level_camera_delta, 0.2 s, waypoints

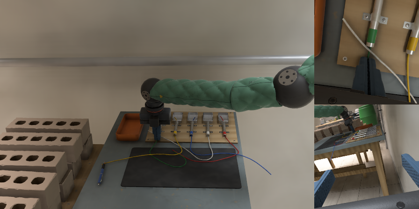R 844 613 1469, -100 7 2, 2 3 100, 110. L -31 701 1346, 3 98 19, 99 0 -15, 1. Camera 1544, -2 39 92, 100 5 0

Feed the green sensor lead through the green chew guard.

R500500500500500500500 L500499504500499500521
